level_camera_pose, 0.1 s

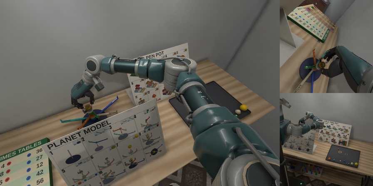R -260 534 376, 1 100 0, -91 1 -41, 33, tips 15 23 125, 24 70 125, 6 71 126, -10 40 66, -21 40 60. Base. Head -24 50. Camera 701, 0 77 64, 100 0 0
R435633344501600500409501459033t500500500i500500500m500500500r500500500l500500500 B500500500 E500500

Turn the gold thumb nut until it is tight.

R435636344501600500409501459033i500500501r500500499l499500500
